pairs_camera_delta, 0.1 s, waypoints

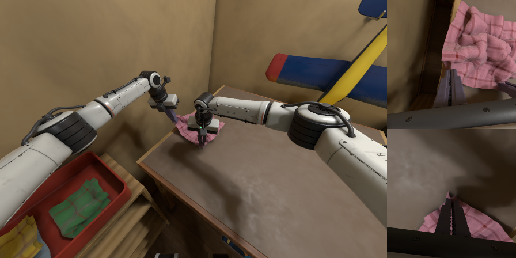R 43 74 658, 1 64 76, -98 -15 15, 4. L -101 -48 695, 24 53 81, 94 7 -33, 3. Base. Head 0 45. Camera 1312, 0 -71 -71

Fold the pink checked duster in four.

R: position x=+1 y=-24 z=-21 rotation rx=-0.1 ry=+0.1 rz=-0.1 grip=+2 | L: position x=-3 y=-18 z=-17 rotation rx=+0.1 ry=-0.5 rz=+0.0 grip=+2 | base forward=+0 left=+0 turn_left=+0.0 | head pan=+0.1 tilt=+0.0
